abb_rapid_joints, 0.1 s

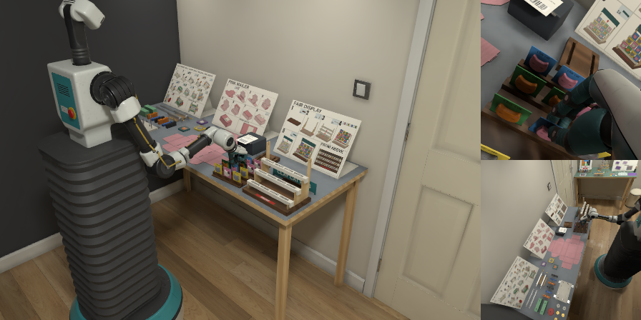R joints 12 13 91 20 -62 1, 525 -284 871, 5 13 -99, 100 0 5, 0, tips 15 39 125, 24 53 126, 6 53 126, -10 40 66, -21 39 60. Torso joints 445. Base. Camera -750 -1426 1798, 67 58 -47, 66 -76 0
MoveAbsJ [12.0,13.0,90.6,19.9,-62.3,1.4], vmax, fine, tool0;
g_MoveTo 0.0;
Set_thumb [14.9,38.7,124.6];
Set_index [23.8,52.6,126.2];
Set_middle [6.4,52.8,125.6];
Set_ring [-10.0,40.4,66.2];
Set_little [-21.5,39.1,59.8];
Set_torso [444.5];
Set_base [0.0,0.0,0.0];

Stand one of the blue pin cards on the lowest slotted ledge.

MoveAbsJ [12.2,13.4,92.8,19.9,-64.6,2.3], vmax, fine, tool0;
Set_thumb [15.4,42.2,122.6];
Set_index [23.3,50.2,124.7];
Set_middle [6.4,51.4,124.1];
Set_ring [-10.0,40.1,66.0];
Set_little [-21.4,39.1,58.8];
